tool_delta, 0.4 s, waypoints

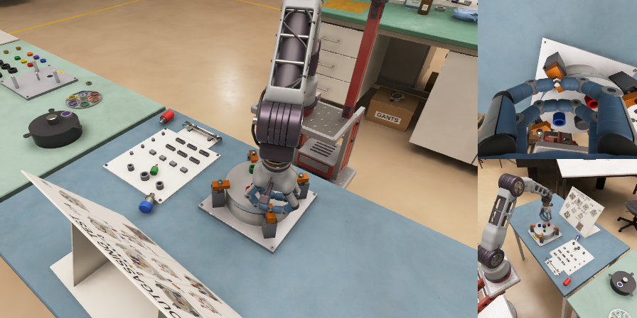R 93 577 521, 5 99 12, -95 0 32, 8, tips 18 -12 130, 18 12 130, -18 6 129, -18 -6 129. Base. Camera 665, 2 64 77, 100 -2 0

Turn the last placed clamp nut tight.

R508484500514500605492t500507496i501488494m500491495r500510494 B500500500
